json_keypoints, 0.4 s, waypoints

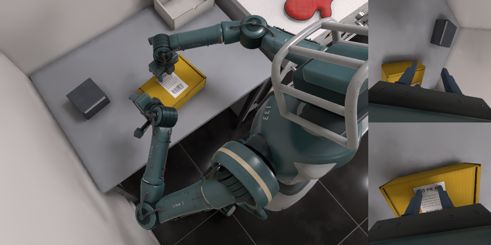R 537 78 90, 1 0 -100, 4 -100 0, 40. L 470 255 177, 70 5 -71, 71 4 71, 60. Base. Camera 62 410 1121, 25 -23 -94, -67 -74 1
{"right": {"points": [535.3, 78.2, 209.8, 535.6, 108.0, 89.7, 538.1, 48.2, 89.8]}, "left": {"points": [385.5, 248.7, 262.0, 498.4, 256.9, 205.5, 441.6, 253.4, 148.7]}, "base": [0.0, 0.0, 0.000]}

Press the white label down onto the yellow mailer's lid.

{"right": {"points": [500.6, 77.4, 216.7, 500.1, 107.2, 96.7, 502.7, 47.4, 96.8]}, "left": {"points": [386.2, 248.8, 261.7, 499.1, 257.2, 205.1, 442.2, 253.5, 148.3]}, "base": [-0.1, 0.0, 0.000]}
